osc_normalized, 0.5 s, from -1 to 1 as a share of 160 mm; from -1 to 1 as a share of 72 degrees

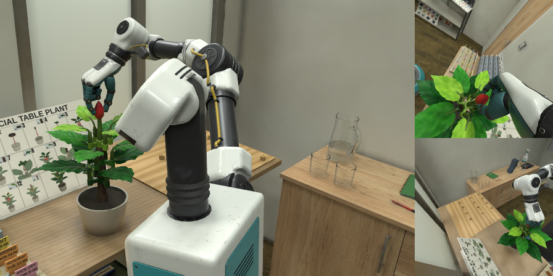R 510 -408 383, 1 0 -100, 48 88 1, 11, tips 12 30 124, 18 66 125, 7 45 69, -10 41 62, -22 40 56. Base. Camera -237 531 823, 37 -84 -40, -90 -43 6

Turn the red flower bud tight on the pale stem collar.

[0.000, 0.000, 0.000, 0.000, 0.000, 0.000, 0.64, -0.027, -0.097, 0.019, -0.004, 0.093, 0.019, 0.000, 0.000, 0.000, 0.000, 0.000, 0.000, 0.000, 0.000, 0.000, 0.000, 0.000, 0.000]
